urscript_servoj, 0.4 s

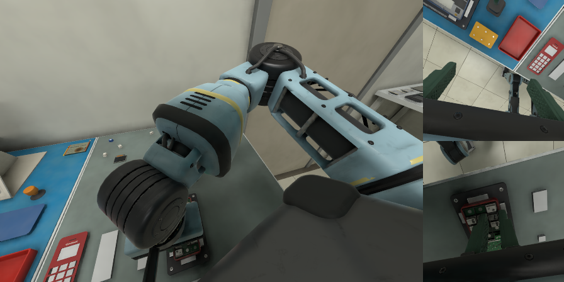R joints 137 17 -98 130 97 -79 -49, 315 -28 41, 0 0 -100, 33 94 0, 17. L joints 146 70 -82 114 -70 113 -131, 417 365 213, 0 0 -100, 0 -100 0, 110. Torso joints 301. Base. Head -35 43. Camera 214 -47 405, 60 -42 -68, -57 -82 0
servoj([2.3891, 0.2953, -1.7031, 2.2775, 1.6958, -1.3785, -0.8516]) # right
rq_move(216) # right
servoj([2.5493, 1.2207, -1.4260, 1.9850, -1.2220, 1.9736, -2.2948]) # left
rq_move(0) # left
set_torso([0.301])
set_base([0.000, 0.000, 0.0000])
set_head([-0.6088, 0.7512])

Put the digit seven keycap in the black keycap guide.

servoj([2.3935, 0.2979, -1.6970, 2.2773, 1.7039, -1.3824, -0.8550]) # right
rq_move(191) # right
